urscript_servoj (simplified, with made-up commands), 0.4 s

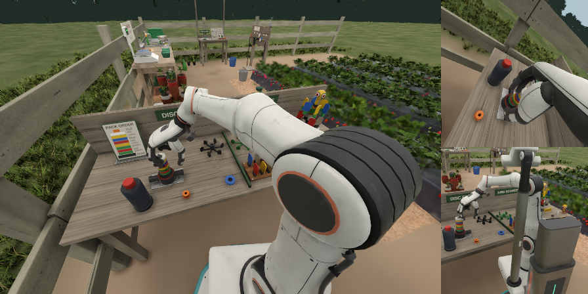R joints -26 2 104 19 73 -100, 449 341 203, -1 2 -100, -1 100 2, 58, tips 22 27 177, 34 106 178, 9 106 178, -14 57 94, -30 55 84. Torso joints 378. Base. Camera 24 152 671, 73 -4 -68, -6 -100 0
servoj([-0.4539, 0.0434, 1.8124, 0.3347, 1.2692, -1.7452])
rq_move(147)
set_thumb([0.022, 0.027, 0.177])
set_index([0.034, 0.106, 0.178])
set_middle([0.009, 0.106, 0.178])
set_ring([-0.014, 0.057, 0.094])
set_little([-0.030, 0.055, 0.084])
set_torso([0.378])
set_base([0.000, 0.000, 0.0000])

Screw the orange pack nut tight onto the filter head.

servoj([-0.4195, -0.0063, 2.0783, 0.4682, 1.1008, -1.8846])
set_thumb([0.021, 0.027, 0.177])
set_base([0.000, 0.000, -0.0002])
